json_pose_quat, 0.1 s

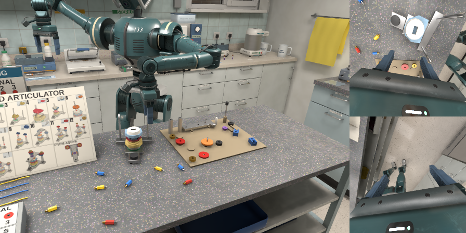R 375 -301 341, 0 0 -100, 0 -100 0, 110. L 481 313 162, -1 1 -100, -78 -63 0, 69. Base. Camera 1288 764 600, -83 -35 -43, -40 92 3
{"right": {"position": [0.375, -0.301, 0.341], "rotation": [0.001, -1.000, 0.000, 0.000], "gripper": 0.110}, "left": {"position": [0.481, 0.313, 0.162], "rotation": [0.002, -0.902, 0.432, 0.005], "gripper": 0.069}, "base": [0.000, 0.000, 0.000]}

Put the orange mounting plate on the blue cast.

{"right": {"position": [0.375, -0.300, 0.341]}, "left": {"position": [0.444, 0.368, 0.148], "rotation": [-0.002, -0.911, 0.412, 0.008]}}
